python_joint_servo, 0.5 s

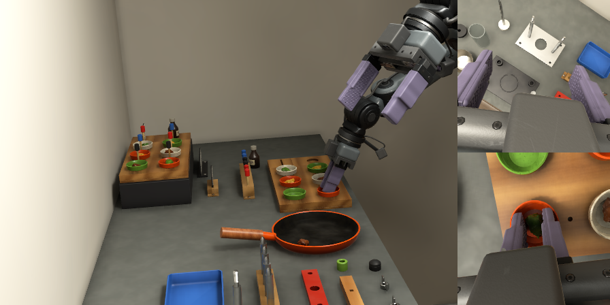R joints -26 18 -11 102 -1 -49 26, 342 -277 43, 43 -4 -90, -9 -100 0, 22. L joints -2 1 17 137 4 -90 -2, 462 383 420, 67 22 -71, 31 -95 0, 94. Torso joints 630. Base. Camera 792 1320 673, -12 -95 -30, -99 15 -7
right.servo_j([-0.453, 0.316, -0.187, 1.775, -0.012, -0.852, 0.457])
right.gripper.move(0.022)
left.servo_j([-0.040, 0.015, 0.288, 2.394, 0.074, -1.573, -0.040])
left.gripper.move(0.094)
torso.move(0.630)
base.move(0.000, 0.000, 0.000)

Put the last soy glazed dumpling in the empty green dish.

right.servo_j([-0.467, 0.319, -0.176, 1.825, -0.021, -0.888, 0.462])
